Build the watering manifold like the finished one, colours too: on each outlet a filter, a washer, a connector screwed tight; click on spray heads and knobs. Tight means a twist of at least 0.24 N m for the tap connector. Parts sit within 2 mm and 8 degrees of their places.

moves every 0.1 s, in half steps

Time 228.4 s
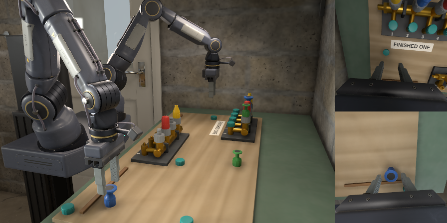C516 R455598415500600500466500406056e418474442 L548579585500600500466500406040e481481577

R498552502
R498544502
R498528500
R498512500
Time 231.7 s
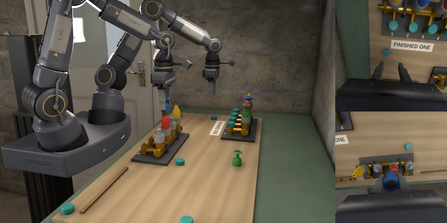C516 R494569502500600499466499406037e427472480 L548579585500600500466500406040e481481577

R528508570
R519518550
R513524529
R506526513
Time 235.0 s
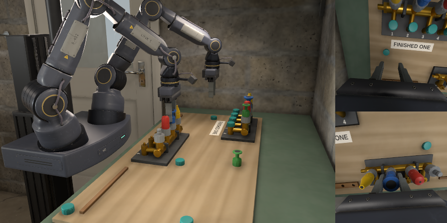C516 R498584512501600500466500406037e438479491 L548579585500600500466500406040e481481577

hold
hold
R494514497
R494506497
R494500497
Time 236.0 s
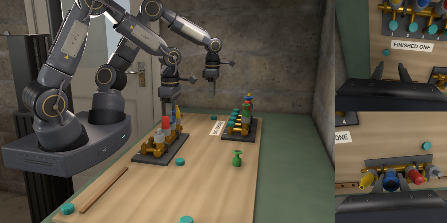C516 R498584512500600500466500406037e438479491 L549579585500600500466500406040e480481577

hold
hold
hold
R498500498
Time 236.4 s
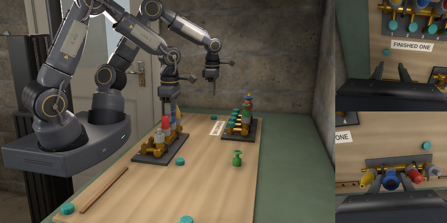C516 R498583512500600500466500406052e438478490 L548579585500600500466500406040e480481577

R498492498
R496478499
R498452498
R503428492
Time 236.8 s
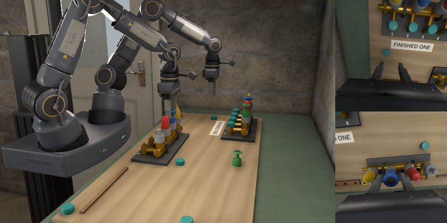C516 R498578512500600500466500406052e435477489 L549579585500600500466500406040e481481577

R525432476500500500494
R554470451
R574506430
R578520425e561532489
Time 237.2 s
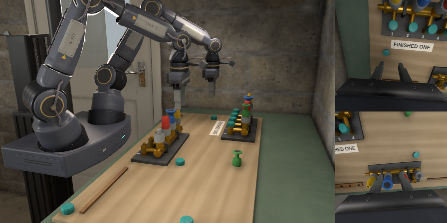C516 R508570502500600500466500406046e440478484 L549579585500600500466500406040e481481577

R578524425
R575526430
R578530427
R578532429
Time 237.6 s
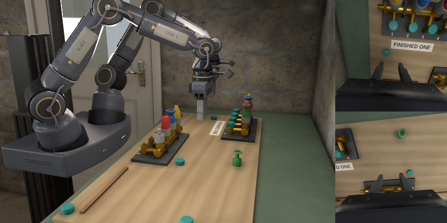C516 R526576486499600500466500406046e454487480 L549579585500600500466500406040e480481577

R575532432
R573534432
R564532440
R552530448
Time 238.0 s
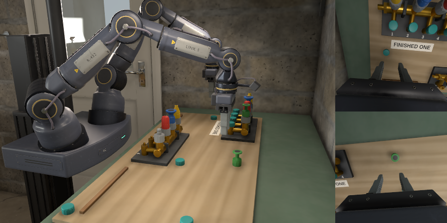C516 R542584472499600500466500406046e467501474 L549579585500600500466500406040e480481577

R539526462
R527524474
R517522483
R505516493
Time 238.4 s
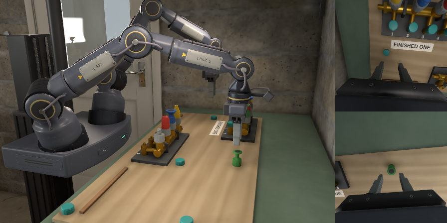C516 R549590466500600500466500406046e473510470 L549579585500600500466500406040e480481577

R498510498
R496506499
R498504498
hold
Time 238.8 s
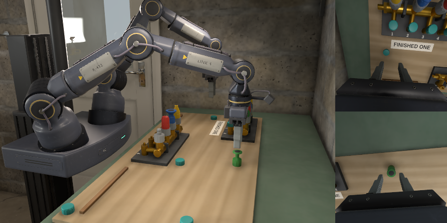C516 R549592465500600500466500406046e474511470 L548579585500600500466500406040e480481577

hold
hold
R496508499
R496522499
R496538499
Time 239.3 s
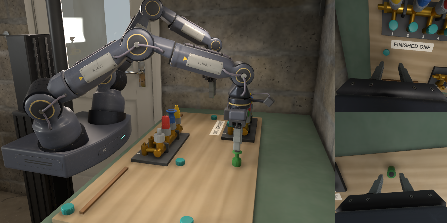C516 R549594465500600500466500406046e474512470 L548579585500600500466500406040e480481577

R496548497
R496552497
R498544500
R498526500
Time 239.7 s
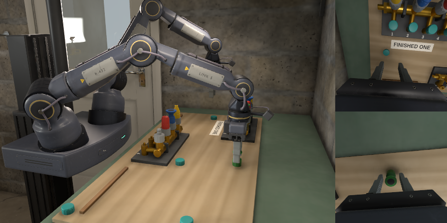C516 R549605465500600500466500406046e476516470 L549579585500600500466500406040e480481577

R496512499
hold
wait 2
R498498500500500500460
R498498500500500500460
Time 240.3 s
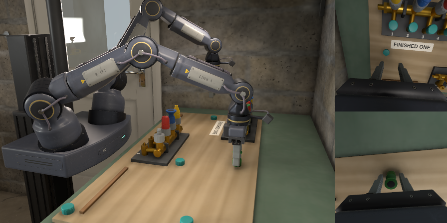C516 R549606465500600500466500406046e477517470 L549579585500600500466500406040e480481577

R498498500500500500460
hold
hold
R496498497500500498470
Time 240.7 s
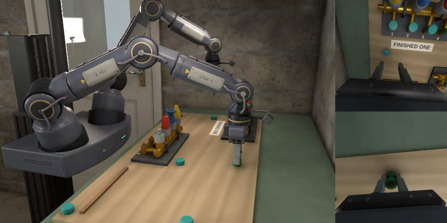C516 R549606465500600500466500406028e477517470 L549579585500600500466500406040e480481577

hold
hold
R496492501
R491482503
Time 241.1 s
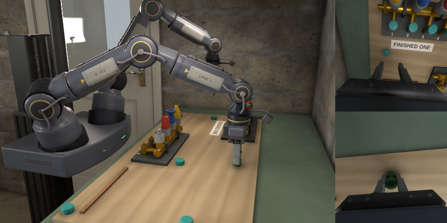C516 R549606465500600500466500406028e476516470 L549579585500600500466500406040e480481577

R475468506
R449454511
R428446516
R416446517
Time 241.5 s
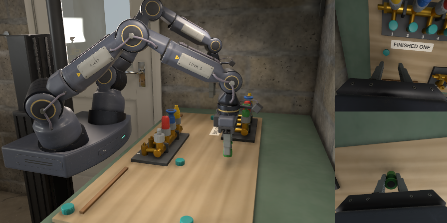C516 R540597468501600500466501406028e469503471 L548579585500600500466500406040e480481577

R411448519500500502500e436422517
R411450521e434430515
R409452520 L498498500
R407452520
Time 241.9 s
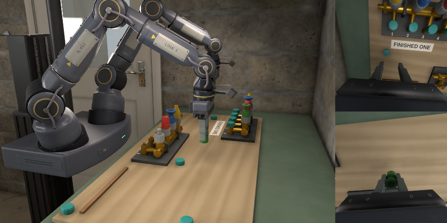C516 R521586472501600500466500406028e453486474 L549579585500600500466500406040e481481577

R405454522
R407456522
R413462519
R420466518
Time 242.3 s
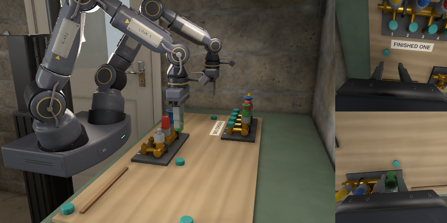C516 R501577477501600500466500406028e435475473 L548579585500600500466500406040e481481577

R430474514
R443482512
R455492510
R468502507
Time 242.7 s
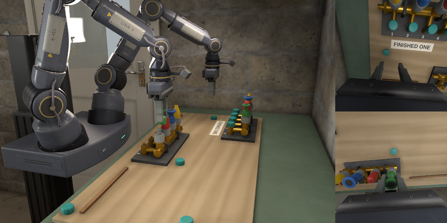C516 R489574480500600500466500406028e424471470 L548579585500600500466500406040e481481577

R481508503
R492510501
R498508500
R498506500
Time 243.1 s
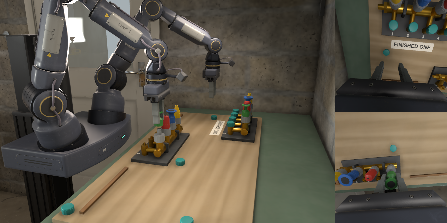C516 R487576481500600500466500406028e424470470 L549579585500600500466500406040e481481577

hold
hold
hold
hold
R498508500
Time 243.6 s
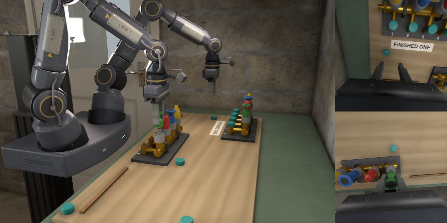C516 R487576481500600500466500406028e424471470 L548579585500600500466500406040e481481577

R500518500
R500518500
R498512500
hold
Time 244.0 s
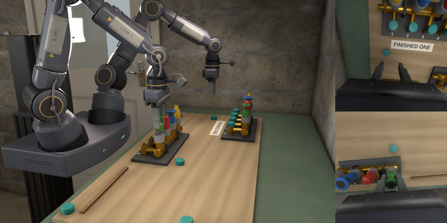C516 R487580481500600500466500406028e427471471 L549579585500600500466500406040e481481577

hold
R498500498
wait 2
R498506500
R498516500
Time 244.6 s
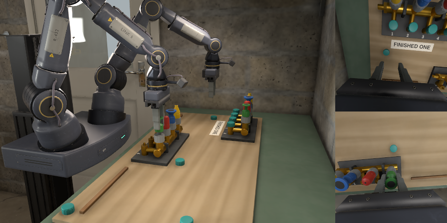C516 R487581481500600500466500406028e427471472 L548579585500600500466500406040e481481577

R498524498
R498528498
R498526498
R498524498
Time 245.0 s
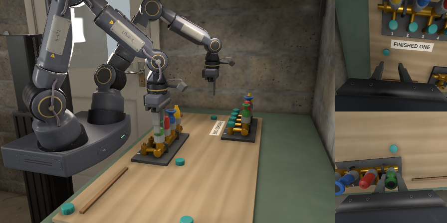C516 R487583481500600500466501406028e429472472 L548579585500600500466500406040e481481577

R498524500
hold
hold
R496514499
R496506499
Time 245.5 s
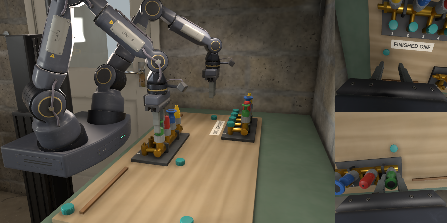C516 R487583481500600500466501406028e429472472 L548579585500600500466500406040e481482577

R496500499
R498496500
R498494500
hold
hold
R498494500500500500514
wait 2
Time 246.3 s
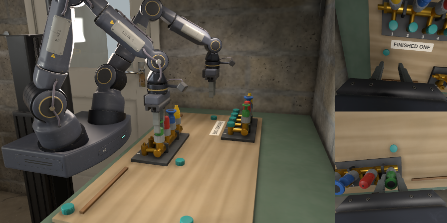C516 R487583481500600500466500406028e429472472 L549579585500600500466500406040e481481577

hold
hold
hold
R496492497
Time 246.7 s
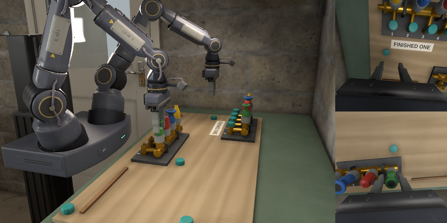C516 R487583481500600500466500406042e429472472 L548579585500600500466500406040e481481577

R496478497
R498458498498488498500
R505440497498468498500
R512442492499442496500e476494475
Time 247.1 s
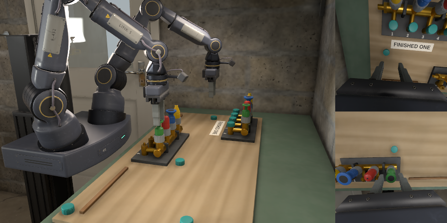C516 R488574481501600499477500403042e424470469 L548579585500600500466500406040e481481577

R521460485501414494500e491500470
R527482485501398492504
R529492483502394490500
R527500483504392491500
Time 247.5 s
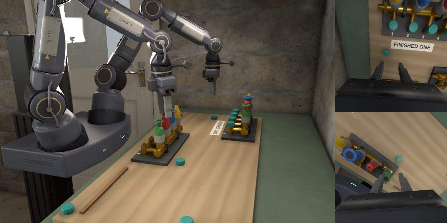C516 R493569477506600503545500411044e423471462 L549579585500600500466500406040e481481577

R527508485505390493500
R525518486507392495500
R525526486509392496500
R521534487509392497500
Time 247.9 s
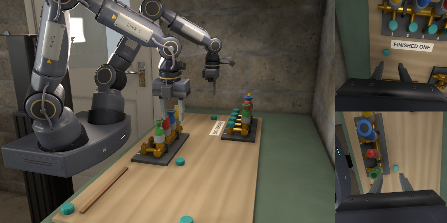C516 R499572474503599513596500471046e431475453 L548579585500600500466500406040e481481577

R517542487506390499500
R512552488506394499500e561540476
R508560489506398501500
R503564492504406501500
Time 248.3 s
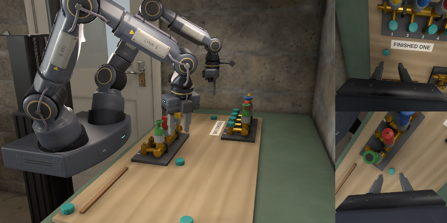C516 R503584472491598516587500549046e444484447 L548579585500600500466500406040e480481577

R501560492502422500500
R501552494500438500500
R499540496500454500500
R498528500500468500500
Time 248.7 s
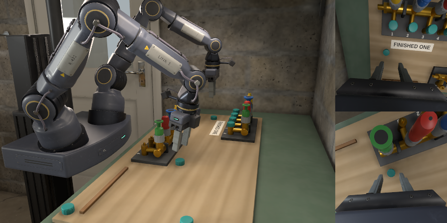C516 R503595471483598510554500584046e453492445 L548579585500600500466500406040e480481577

R498522500500484498500
R498514498500494498500
R496506497
R498502500
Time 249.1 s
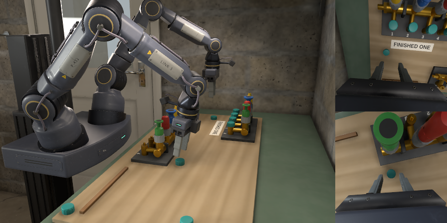C516 R503599471483598509547500588046e455493445 L548579585500600500466500406040e480481577

R498500500500500500500
hold
hold
R496512499
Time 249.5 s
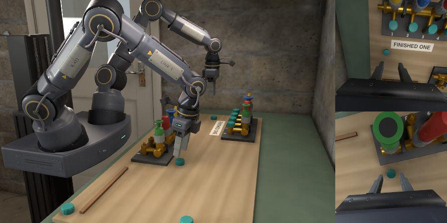C516 R503599471483598509547500588046e455493445 L548579585500600500466500406040e480481577

R496524499
R498536500
R498538500
R498530500
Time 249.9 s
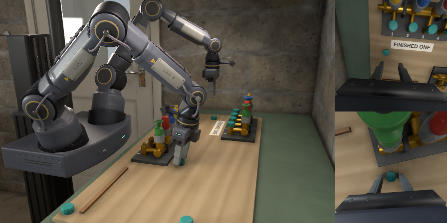C516 R503607471482598509547500588046e458497445 L549579585500600500466500406040e480481577

R498512500
R498504500
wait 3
R498498500500500500460
R498498500500500500460
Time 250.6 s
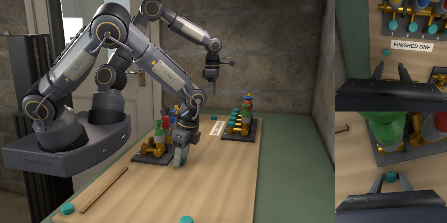C516 R503608471483598509547500588046e459498444 L548579585500600500466500406040e480481577

R498498500500500500460
hold
R498498500500500500464
hold
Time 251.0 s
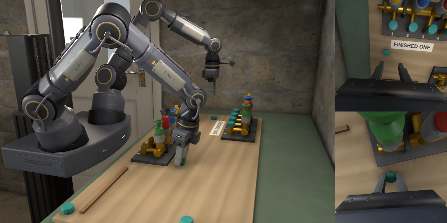C516 R503608471482598509547500588028e459498445 L548579585500600500466500406040e480481577

R498492500500502500500
R498478500500508500500
R497452504500520498500
R494426509500538498500e459456511
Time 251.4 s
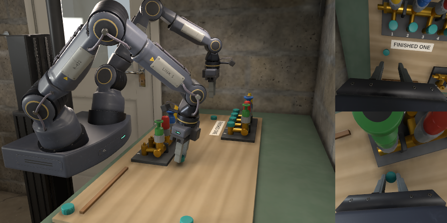C516 R503603471483598510553500585028e456495445 L549579585500600500466500406040e480481577

R491406517500556500500
R489398527500570502500
R485402538502582500500
R481406549502594500500
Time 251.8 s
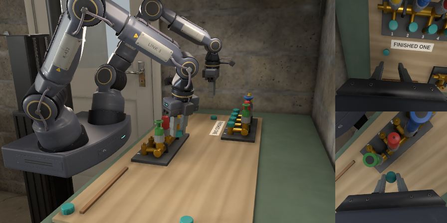C516 R501582477491598517588500547028e443483449 L548579585500600500466500406040e480481577

R478420557500598500500
R474434564500604500500
R472452568502604500500
R472466568502604500500
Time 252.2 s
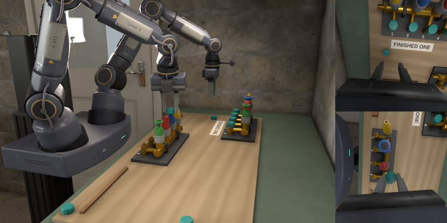C516 R496568490506598519597499474028e428473456 L548579585500600500466500406040e480481577

R470482568500604502500e458478555
R470498566500602502500e469482561
R470514566502602500500e477488569
R470532564502602500500
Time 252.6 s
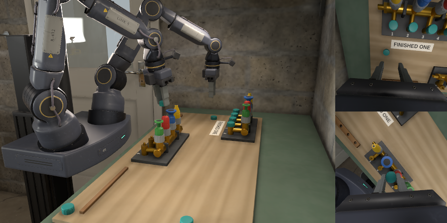C516 R491567505517598510551500414028e420469469 L548579585500600500466500406040e481481577

R471550558500600500500
R476564544500588500500
R480570531500572498500
R487564516500554498500
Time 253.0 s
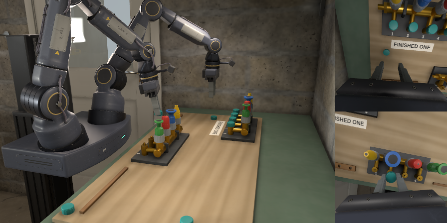C516 R486580516520598497487499401028e421472491 L549579585500600500466500406040e481481577

R493552507502538498500
R496540501502524500500
R496528499500514500500
R496518499500506500500
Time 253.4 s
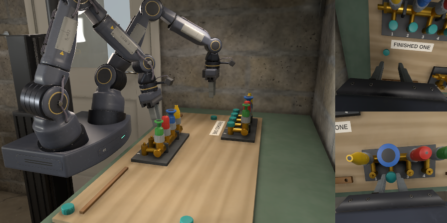C516 R485590516519598493467500406028e424476500 L549579585500600500466500406040e481481577

R496512499
R498506500
R498502500
R498500500
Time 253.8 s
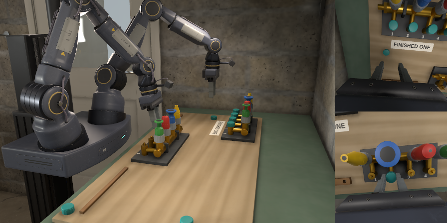C516 R485592517519598493466500406028e425476501 L548579585500600500466500406040e481481577

hold
hold
R498508498
R498518498
R498518500
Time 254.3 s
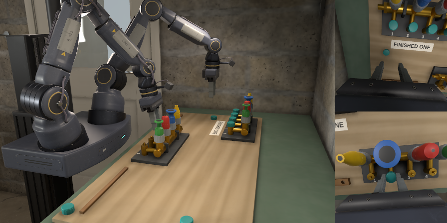C516 R485594516519598493466500406028e426477502 L548579585500600500466500406040e481481577

R498512500
R496508499
hold
hold
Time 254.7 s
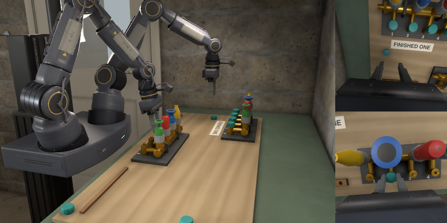C516 R485596517519598493466500406028e427478503 L549579585500600500466500406040e481481577

hold
R498508500
R498518500
R498520498
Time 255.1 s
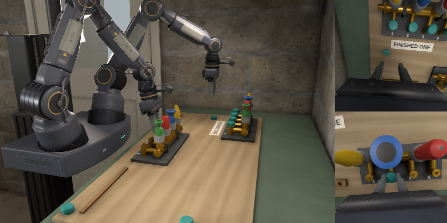C516 R485597517519598493466500406028e428478503 L548579585500600500466500406040e481481577

R498526500
hold
hold
R498516500
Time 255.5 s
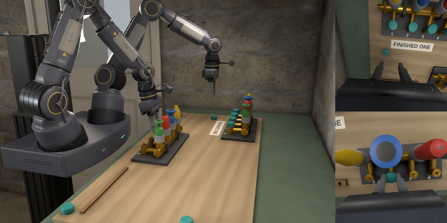C516 R485597517520598493466500406028e428478504 L548579585500600500466500406040e481481577

R498506500
R498500500
R498496500
hold
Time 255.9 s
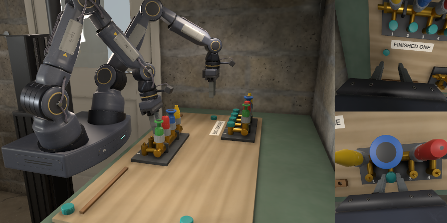C516 R485597517519598493466500406028e428478503 L549579585500600500466500406040e481482577

R498494500
hold
hold
R498494500500500500514
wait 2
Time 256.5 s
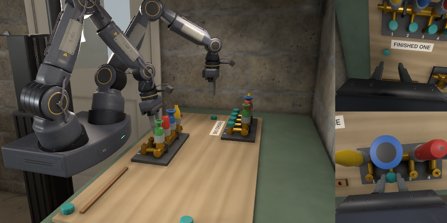C516 R485596517519598493466500406037e428478503 L549579585500600500466500406040e481481577

hold
hold
hold
R498494498
R498480498
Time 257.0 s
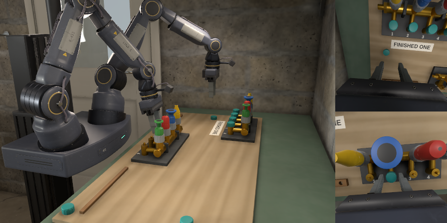C516 R485596517519598493466500406042e427478503 L548579585500600500466500406040e481481577

R497454495
R498426489
R500410476500500500504
R503408460
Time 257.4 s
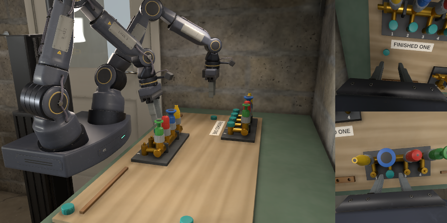C516 R485582514519598493466500406042e420473494 L548579585500600500466500406040e481481577

R507416440
R510430423
R510450408
R512466401
